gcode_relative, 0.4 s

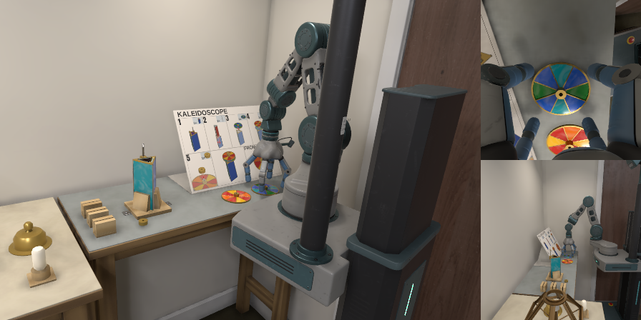R 378 -211 36, 0 0 -100, -48 88 0, 110, tips 0 -65 158, 64 0 158, 0 64 158, -64 0 157. Base. Camera -386 740 518, 65 -69 -32, -71 -70 7

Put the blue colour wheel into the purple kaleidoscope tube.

G91 G1 X0.0 Y0.3 Z-2.2 A0.0 B0.0 C0.0 S104.0
M100 (thumb) 0.0 5.5 0.0
M100 (index) -6.3 0.0 0.0
M100 (middle) 0.0 -5.3 0.0
M100 (ring) 6.8 0.0 0.0
